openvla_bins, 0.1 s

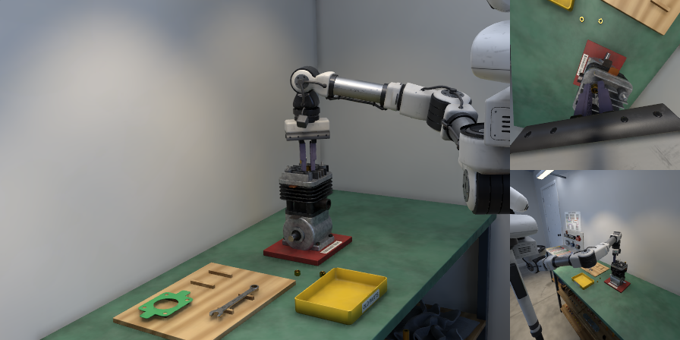R 139 -11 1759, 5 97 24, -100 6 -2, 12. Base. Camera 680, -6 -97 -25

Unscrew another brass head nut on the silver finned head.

128 128 128 126 89 118 0 128 128 128
